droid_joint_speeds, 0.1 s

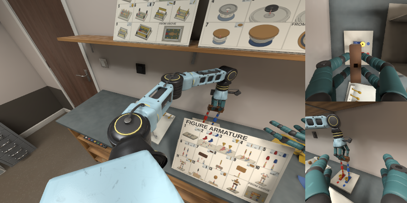R joints 68 -2 -52 43 -56 45 -166, 643 164 337, 21 98 -8, 98 -21 0, 112, tips 19 -66 131, 19 66 131, -19 66 131, -19 -66 131. L joints 91 49 -87 53 93 -86 55, 604 420 225, 11 -8 -99, -61 -79 -1, 17, tips 18 15 130, 19 -18 131, -19 -17 131, -19 16 130. Torso joints 800. Base. Head 72 38. Camera 81 84 652, 23 75 -62, 95 -30 0

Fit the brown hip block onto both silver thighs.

[0.00, 0.00, 0.00, 0.00, 0.00, 0.00, 0.00, 0.00, 0.000, 0.000, 0.000, 0.000, 0.000, 0.000, 0.000, 0.000, 0.000, 0.000, 0.000, 0.000, -0.04, 0.01, 0.00, 0.02, 0.00, 0.04, 0.01, 0.98, 0.000, 0.000, 0.000, 0.000, 0.000, 0.000, 0.000, 0.000, 0.000, 0.000, 0.000, 0.000, 0.000, 0.000, 0.000, 0.00, 0.00, 0.00]
